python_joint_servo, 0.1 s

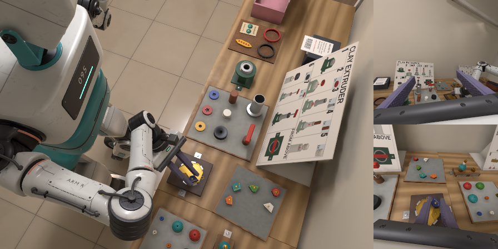R joints 94 14 -120 120 -132 95 140, 454 -117 53, 63 -30 -72, -43 -90 0, 27. L joints -15 31 91 143 -52 86 5, 266 321 391, 81 -58 -7, -53 -78 33, 128. Torso joints 345. Base. Camera 481 -360 1011, -7 40 -91, 98 19 1
right.servo_j([1.645, 0.239, -2.103, 2.093, -2.309, 1.663, 2.437])
right.gripper.move(0.027)
left.servo_j([-0.270, 0.542, 1.590, 2.490, -0.916, 1.496, 0.095])
left.gripper.move(0.128)
torso.move(0.345)
base.move(0.000, 0.000, 0.000)

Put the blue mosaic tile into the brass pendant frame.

right.servo_j([1.633, 0.237, -2.112, 2.086, -2.322, 1.659, 2.442])
right.gripper.move(0.021)
